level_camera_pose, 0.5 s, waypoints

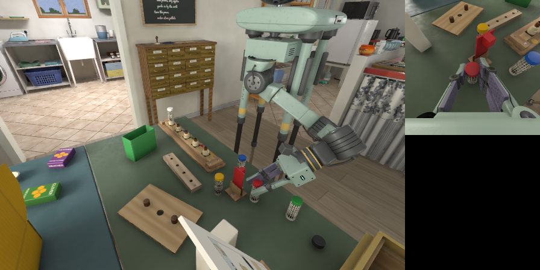R 163 417 387, -77 64 0, 0 0 100, 25. Camera 472, 1 53 85, 100 -1 0
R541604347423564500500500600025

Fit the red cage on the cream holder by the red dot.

R539583349423564500500500600019
